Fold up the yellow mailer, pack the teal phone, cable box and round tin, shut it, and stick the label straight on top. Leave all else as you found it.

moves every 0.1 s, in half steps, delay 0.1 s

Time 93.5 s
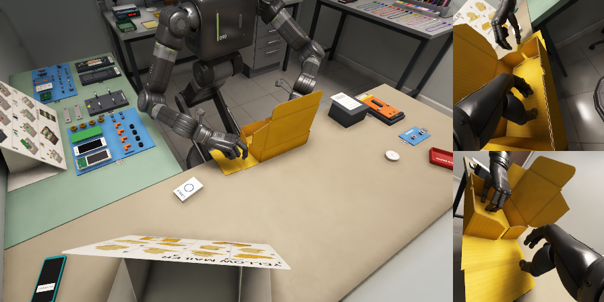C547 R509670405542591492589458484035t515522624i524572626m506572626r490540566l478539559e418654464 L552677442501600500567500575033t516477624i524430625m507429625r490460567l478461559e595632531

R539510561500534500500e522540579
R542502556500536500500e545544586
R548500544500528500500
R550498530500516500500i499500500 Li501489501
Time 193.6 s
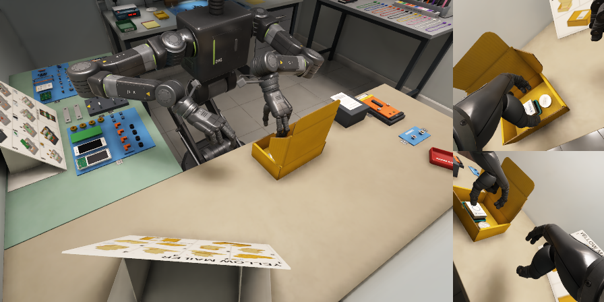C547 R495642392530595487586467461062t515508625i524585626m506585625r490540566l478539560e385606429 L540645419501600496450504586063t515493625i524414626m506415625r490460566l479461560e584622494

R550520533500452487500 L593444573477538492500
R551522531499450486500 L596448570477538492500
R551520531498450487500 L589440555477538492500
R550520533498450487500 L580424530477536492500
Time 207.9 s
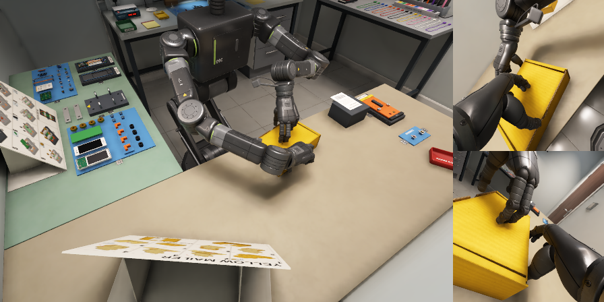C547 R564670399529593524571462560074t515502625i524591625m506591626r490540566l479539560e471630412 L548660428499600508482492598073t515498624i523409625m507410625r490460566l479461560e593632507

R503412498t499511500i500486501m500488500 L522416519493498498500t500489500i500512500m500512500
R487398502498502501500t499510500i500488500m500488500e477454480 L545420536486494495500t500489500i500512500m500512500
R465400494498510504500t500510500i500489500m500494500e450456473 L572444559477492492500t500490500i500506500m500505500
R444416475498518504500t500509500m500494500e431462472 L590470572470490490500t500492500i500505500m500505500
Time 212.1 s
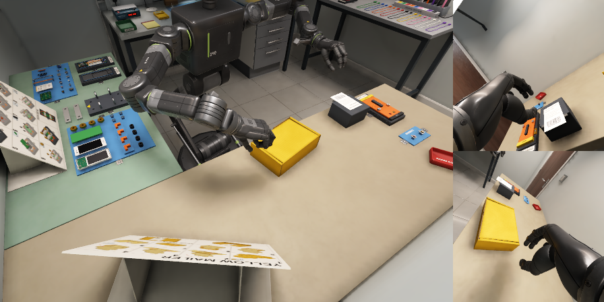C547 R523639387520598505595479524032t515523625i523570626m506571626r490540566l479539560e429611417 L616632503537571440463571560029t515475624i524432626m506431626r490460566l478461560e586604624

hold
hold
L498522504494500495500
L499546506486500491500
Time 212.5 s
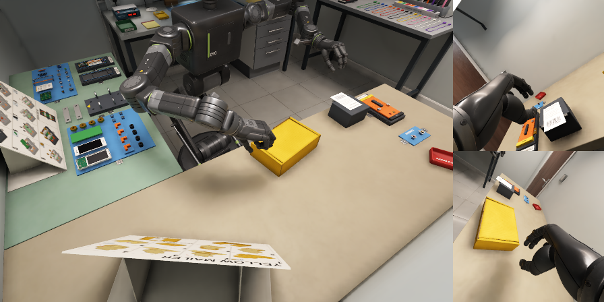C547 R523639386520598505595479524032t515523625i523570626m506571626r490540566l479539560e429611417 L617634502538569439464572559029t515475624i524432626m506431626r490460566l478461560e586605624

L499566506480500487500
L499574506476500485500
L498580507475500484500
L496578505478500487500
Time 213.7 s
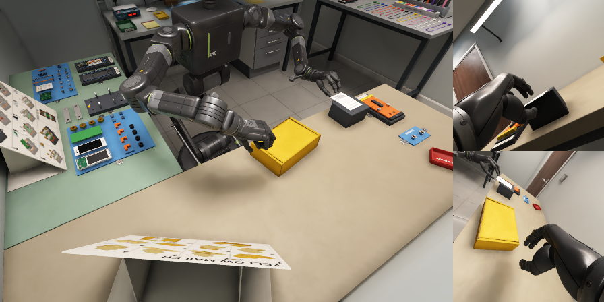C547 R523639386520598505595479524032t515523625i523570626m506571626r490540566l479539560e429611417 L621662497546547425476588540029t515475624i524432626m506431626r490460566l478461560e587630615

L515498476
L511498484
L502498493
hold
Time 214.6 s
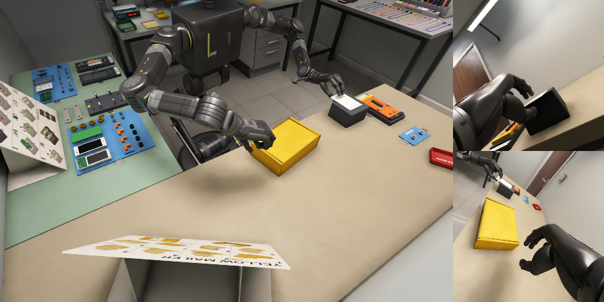C547 R523639386520598505595479524032t515523625i523570626m506571626r490540566l479539560e429611417 L623662493546547425476588540023t515473624i524435626m506435626r490460566l478461560e587635612

Lt500496500i500507500m500506500
Lt500496500i500507500m500506500
Lt500496500i500507499m500506499
Lt500496500i500507499m500506499
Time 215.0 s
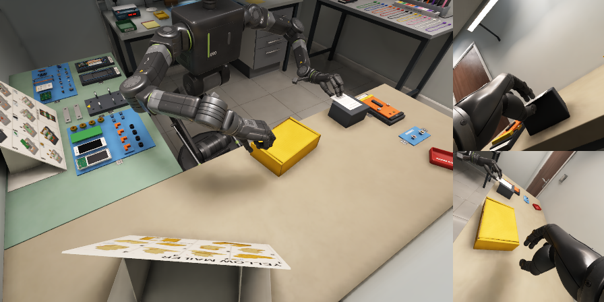C547 R523639386520598505595479524032t515523625i523570626m506571626r490540566l479539560e429611417 L623662493546547425476588540010t515467624i524444626m506442626r490460566l478461560e587635612

Lt500496500m500505500
Lt500496500i499500500m500504500
Lt499495500i499499500m500503500
Lt500496499i499503499m500502499l500500499
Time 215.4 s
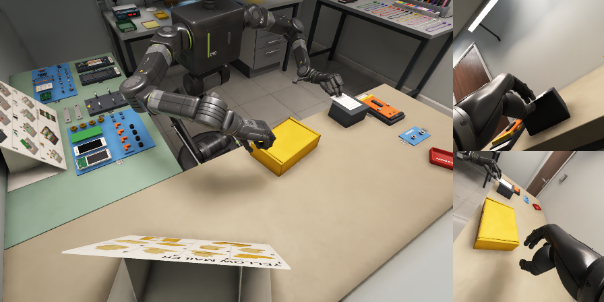C547 R523639386520598505595479524032t515523625i523570626m506571626r490540566l479539560e429611417 L623661493547547425476588540003t515464625i524446626m507447626r490460566l478461560e587635612

L500498500t501490496i499508498m499505497r500500498l501500498
Lt501485494i498510496m499509495r500500497l501500497
Lt501484494i498510496m499509495r500500497
Lr500500497l501500497
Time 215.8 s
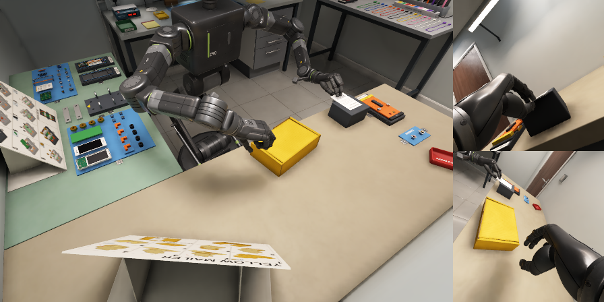C547 R523639386520598505595479524032t515523625i523570626m506571626r490540566l479539560e429611417 L623661493547546425476589540000t516461624i524448625m507447625r490460564l479461558e587635612

Lt501486495r500500497
Lr500500497l501499498
Lr500500497l500500498
Ll500500498
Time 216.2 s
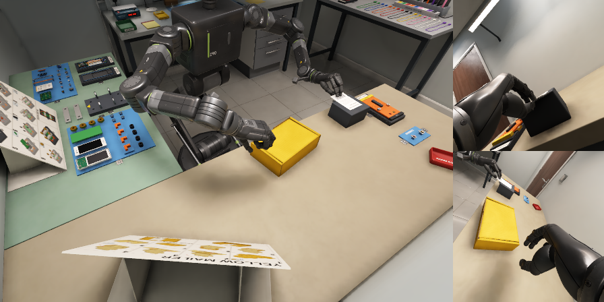C547 R523639386520598505595479524032t515523625i523570626m506571626r490540566l479539560e429611417 L623661493547546425476589539000t516461624i524448625m507448625r490460561l479461555e587635612

Lr500499497l500500498
L500490500
L500474497
L502462496r499499499l500499499
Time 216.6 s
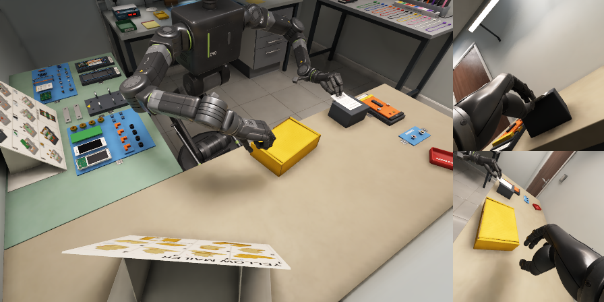C547 R523639386520598505595479524032t515523625i523570626m506571626r490540566l479539560e429611417 L624659492546547425476588540000t516460623i524449625m506449624r490459558l479461553e588634612

L502458493
L504456492
L506460491r500499499l500499499e509484496
L507460490
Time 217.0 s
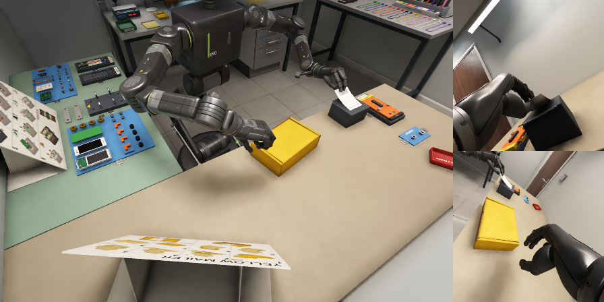C547 R523639386520598505595479524032t515523625i523570626m506571626r490540566l479539560e429611417 L625652491547547425476588540000t515460623i524449625m506449624r490459557l478460552e588632612

L506460488
L506458491
L504458492
L502458496
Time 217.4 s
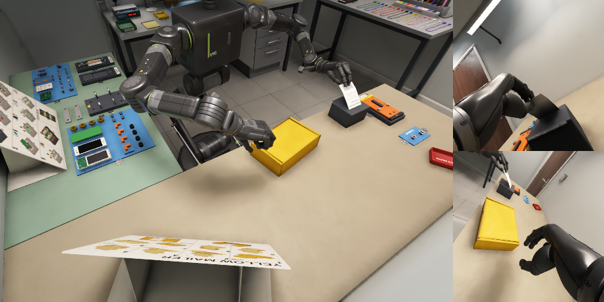C547 R523639386520598505595479524032t515523625i523570626m506571626r490540566l479539560e429611417 L626644488546547425476588540000t515460623i524449625m506449624r490458556l478459551e590629611

L499458498
L491458512
L482460529
L461458547
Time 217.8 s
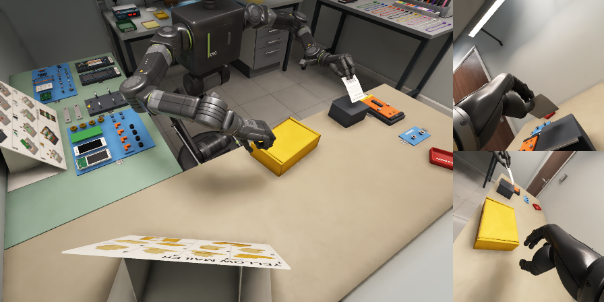C547 R523639386520598505595479524032t515523625i523570626m506571626r490540566l479539560e429611417 L625635490546547425476588540000t515460623i524450625m506449624r490458556l478459551e590623614

L439456559
L421466522500498500500
L413484465500494500500
L414500422498494501500e528602418
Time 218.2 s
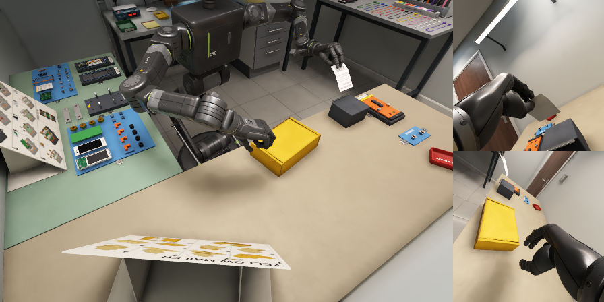C547 R523639386520598505595479524032t515523625i523570626m506571626r490540566l479539560e429611417 L612628496548547425475588540000t515460623i524450625m506449624r490458556l478459551e588614620

L414504410500494500500e528610388
L415502411500494500500e519604373
L414504412500494500500e505600361
L414502412500494500500e490588354
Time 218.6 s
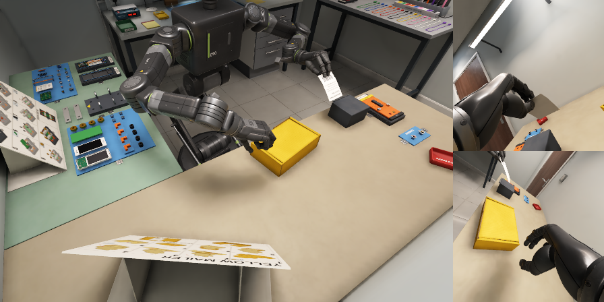C547 R524639386520598505595479524032t515523625i523570626m506571626r490540566l479539560e429611417 L595629478551547428473588538000t515460623i524450625m506449624r490458556l478459551e593635599

L414502412502494499500e476576352
L416502413502494499500e465562354
L415504411500494500500e454552357
L415502411497494500500e445538364
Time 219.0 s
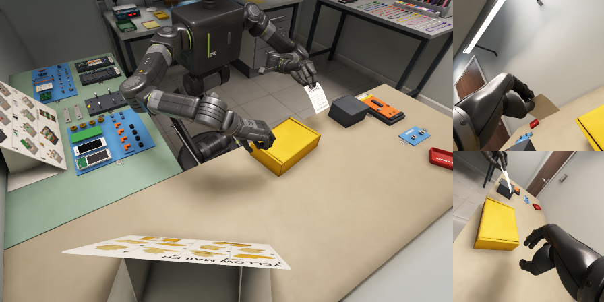C547 R523639386520598505595479524032t515523625i523570626m506571626r490540566l479539560e429611417 L577630459554547431471588538000t515460623i524450625m506449624r490458556l478459551e589652568

L414502412499494498500e436526373
L416502416500496500500e429516383
L416502416500496500500e424508389
L426502425498496501500e430500407
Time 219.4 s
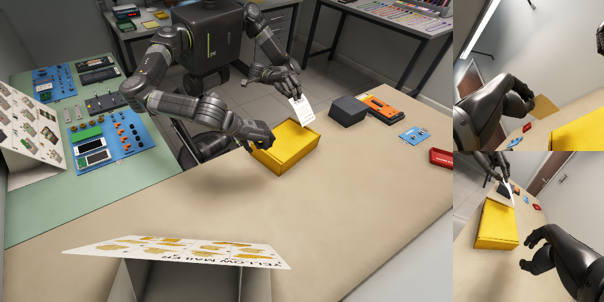C547 R523639386520598505595479524032t515523625i523570626m506571626r490540566l479539560e429611417 L559631440557547433470588536000t515460623i524450625m506449624r490458556l478459551e575658541

L440500440498496501500e441496429
L462498463
L486498488
L500498500500500500500
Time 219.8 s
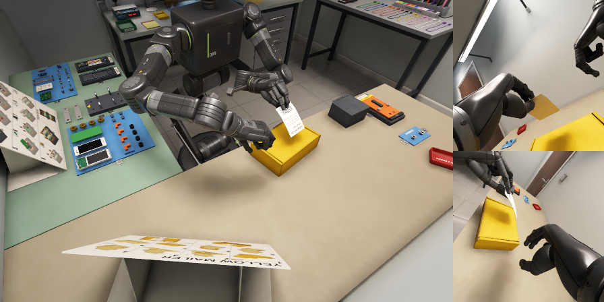C547 R523639386520598505595479524032t515523625i523570626m506571626r490540566l479539560e429611417 L548632429559547434469588535000t515460623i524450625m506449624r490458556l478459551e563658526

hold
hold
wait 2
L501498504
hold
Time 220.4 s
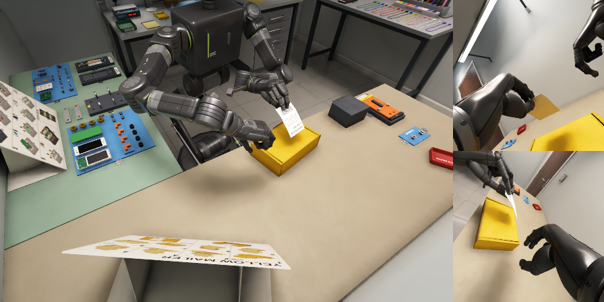C547 R523639386520598505595479524032t515523625i523570626m506571626r490540566l479539560e429611417 L549632429559547434469588535000t515460623i524450625m506449624r490458556l478459551e562658525

hold
hold
R500498530498496501500 L504514499
R501500562498490504500 L508530497500498500500
R510504590498484507500 L509538496
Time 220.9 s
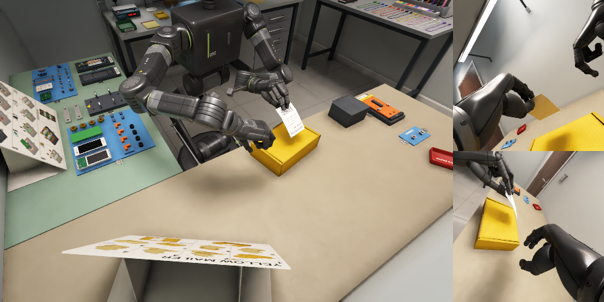C547 R523639390520598505594480526032t515523625i523570626m506571626r490540566l479539560e427611418 L549634428559547435469588535000t515460623i524450625m506449624r490458556l478459551e562659527

R524506588497480510500 L509536496
R550506533497478510500 L506538495500498500500e498506507
R573504467496478508500 L505538496e496506505
R571504439498482507500 L501538502e496510508
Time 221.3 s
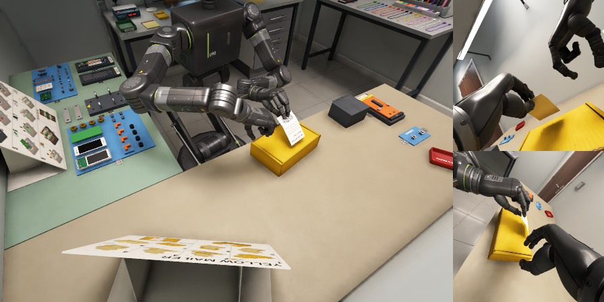C547 R528641402514599505591486538032t515523625i523570626m506571626r490540566l479539560e432611417 L551641427560547435468588534000t515460623i524450625m506449624r490458556l478459551e562660528

R554504452498488507500 L496538508
R543504490496490505500 L488534514
R542508529494490505500 L485532516
R551516557493490508500e543496510 L486534518
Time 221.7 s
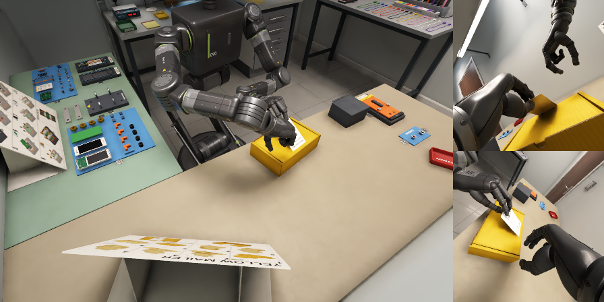C547 R541643392508600505587490548032t515523625i523570626m506571626r490540566l479539560e455609418 L550650428560547436468588534000t515460623i524450625m506449624r490458556l478459551e560663530

R564522572493488510500e555496516 L489534516
R571526577493486510500e564500522 L494520509
R567530572493488508500e562506523
R550540560496492505500e547514519 L500498503
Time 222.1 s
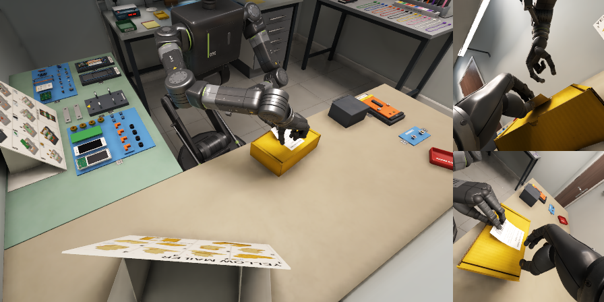C547 R555648407500600500582500557032t515523625i523570626m506571626r490540566l479539560e469609422 L548656430560547435468588534000t515460623i524450625m506449624r490458556l478459551e559666533

R534544545
R516540525
R507532512
R502526506
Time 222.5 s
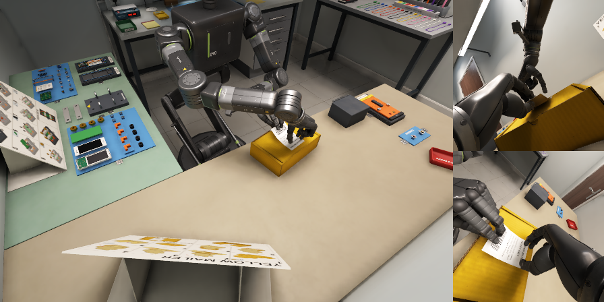C547 R561656414498600500581502559032t515523625i523570626m506571626r490540566l479539560e472612424 L548656431560547436468588534000t515460623i524450625m506449624r490458556l478459551e559666533

R501524504
R500512503
R498508501498500501500i501501500
hold
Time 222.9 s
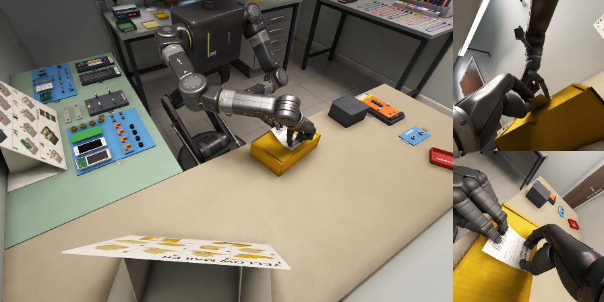C547 R562660415499600500581501558031t515523625i523569626m506569625r490540566l479539560e472615425 L548656431560547436468588534000t515460623i524449625m506449624r490458556l478459551e559666533

Rt500501500i501502500
hold
Li497509497r500499499l500499500
Rt500501499i500502500 Lt501491497i498507498m499505498
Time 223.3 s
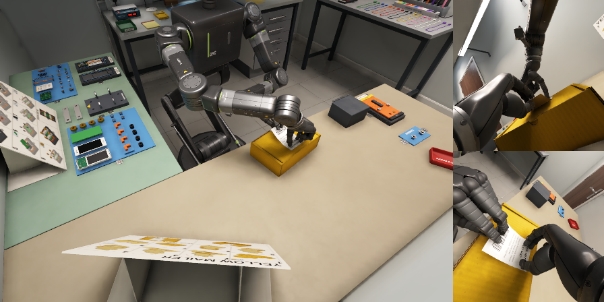C547 R562660415499600499581501559031t515523625i524569625m506569625r490540566l479539560e473615425 L548656431560547436468588534000t515460623i524449625m506449624r490458556l478458551e559666533

Lt500497499i499502499m500502499r499500500l501500500
Rm500502501 Lt500501500i500499500m500499500r500501501l500501500
Lt500501500i500498500m500498500
Lt500502500i500498500m500498500
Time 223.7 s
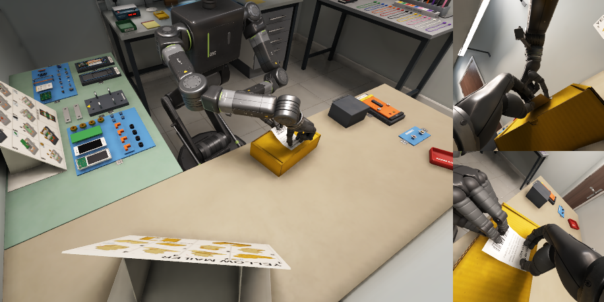C547 R562660415499600499581501559030t515524624i524570625m506569625r490540566l479539560e473615425 L548656431560547436468588534000t515461624i524448626m506448625r490458556l478459551e559666533

Rt500500501 Lt500502500i500497500m500497500
Ri500502501 Lt500506500i500492500m500493500r500500501l501500501
Rm500503502 Lt500512500i500489500m500490500r500501504
Rt500499500 Lt500513500m500491500l501502505
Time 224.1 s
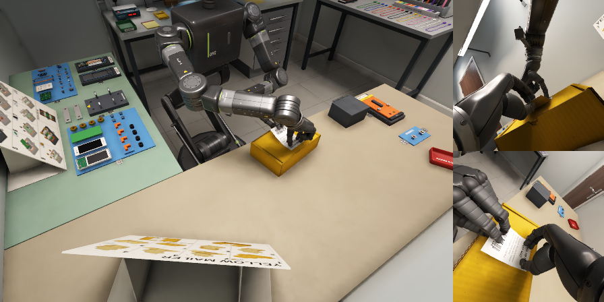C547 R562660415499600499581501559030t515525625i524570625m506569625r490540566l479539560e472615425 L548656431560547436468588534012t515468624i524441625m506441625r490459558l478459552e559666533

Lt500511500i500494500m500495501r500501507l500501503
Lm500498501l501502504
Lr500500504l501500504
Lr500500502
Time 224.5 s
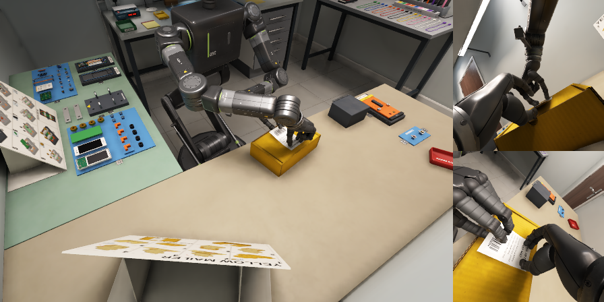C547 R562660415499600500581501559031t515523624i524570626m506569625r490540566l479539560e472615425 L548656430560547436468588534027t515478624i524435625m506436625r490460564l479461556e559666533

Rm501504502 Lt499500501l500500502
Lt499499501l500500501
Ri500502500 Lt500497501l500500501
Rm500504502 L500498503t500497500
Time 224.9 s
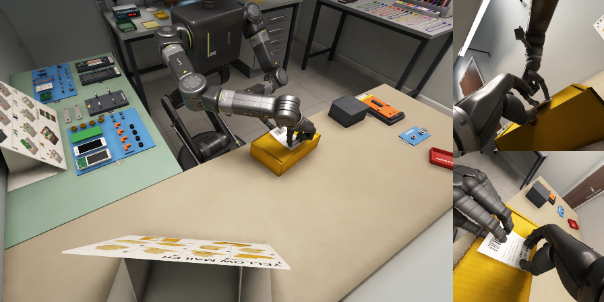C547 R562660415500600500581501558031t515523624i524570626m507570625r490540566l479539560e472615425 L548656431560547435468588534028t515478625i524435625m506436626r490460566l479461559e559666533

L491498512t500497500
L481498522t500497500
L473498528
Rm500505502 L470492533t500498499e496508508
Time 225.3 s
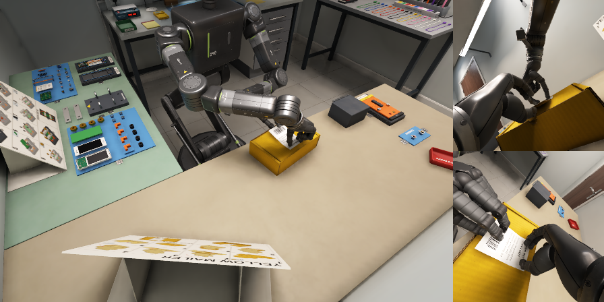C547 R562660415499600500581501559032t515523624i524571625m507569625r490540566l479539560e472615425 L546656433561547436468588534024t515474625i524435625m506436626r490460566l479461559e558667534

L465480544e499508508
R496506501 L471470555e502510516
R488492511i500499500m500505502 L511466567e529504538
R478480521 L555466576t500501500e557494562
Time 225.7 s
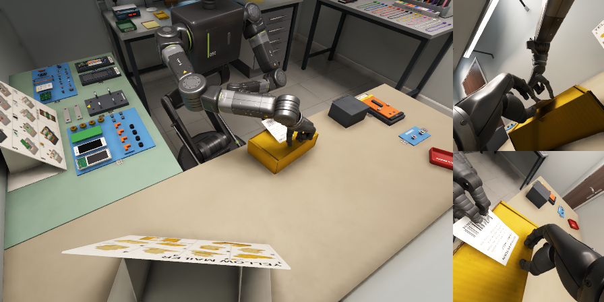C547 R561660415500600499581501559033t515523624i524571625m506571625r490540566l479539560e472615424 L540652442560547435468588534022t515472624i524435625m506436626r490460566l479461559e558669536

R470482533 L581466581e573486577
R468494537m500497499 L580468580t501501500e571480581
R478512527m500496498 L569472568e560476573
R491520512 L553478550
